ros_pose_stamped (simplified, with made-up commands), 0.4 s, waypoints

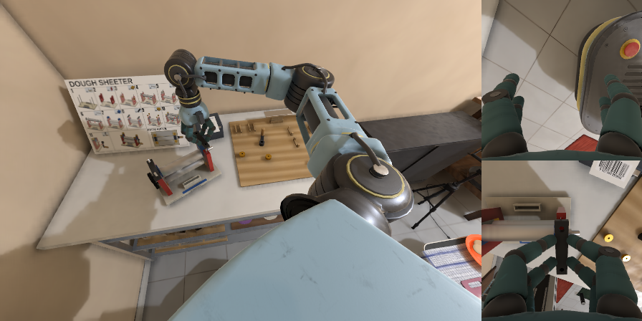R 493 -237 970, 0 0 -100, -12 -99 0, 12, tips 19 -14 130, 19 14 131, -19 14 130, -19 -14 130. L 93 290 373, 0 0 -100, 0 -100 0, 112, tips 19 66 131, 19 -66 131, -19 -66 131, -19 66 131. Base. Head -44 52. Camera 106 -53 1355, 44 -44 -78, -70 -72 0
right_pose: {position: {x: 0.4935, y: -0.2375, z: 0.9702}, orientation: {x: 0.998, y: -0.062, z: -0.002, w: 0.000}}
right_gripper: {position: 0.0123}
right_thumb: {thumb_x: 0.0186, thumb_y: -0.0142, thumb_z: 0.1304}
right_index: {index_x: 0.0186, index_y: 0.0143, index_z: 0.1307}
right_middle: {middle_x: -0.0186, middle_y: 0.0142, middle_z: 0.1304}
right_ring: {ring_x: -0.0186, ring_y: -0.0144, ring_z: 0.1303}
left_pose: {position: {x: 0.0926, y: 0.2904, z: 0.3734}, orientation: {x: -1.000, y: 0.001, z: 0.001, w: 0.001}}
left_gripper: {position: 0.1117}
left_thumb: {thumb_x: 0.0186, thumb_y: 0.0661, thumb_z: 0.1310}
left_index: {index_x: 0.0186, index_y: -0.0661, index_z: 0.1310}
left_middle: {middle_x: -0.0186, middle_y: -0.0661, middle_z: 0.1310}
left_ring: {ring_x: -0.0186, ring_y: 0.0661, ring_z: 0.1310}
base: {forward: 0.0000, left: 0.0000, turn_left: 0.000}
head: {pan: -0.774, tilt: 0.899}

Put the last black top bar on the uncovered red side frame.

right_pose: {position: {x: 0.4950, y: -0.2343, z: 0.9675}, orientation: {x: 0.998, y: -0.065, z: -0.001, w: 0.000}}
right_gripper: {position: 0.0000}
right_thumb: {thumb_x: 0.0186, thumb_y: -0.0022, thumb_z: 0.1259}
right_index: {index_x: 0.0186, index_y: -0.0046, index_z: 0.1226}
right_middle: {middle_x: -0.0186, middle_y: -0.0044, middle_z: 0.1226}
right_ring: {ring_x: -0.0186, ring_y: 0.0035, ring_z: 0.1227}
left_pose: {position: {x: 0.0925, y: 0.2903, z: 0.3735}, orientation: {x: -1.000, y: 0.001, z: 0.001, w: 0.001}}
base: {forward: -0.0001, left: 0.0001, turn_left: 0.000}
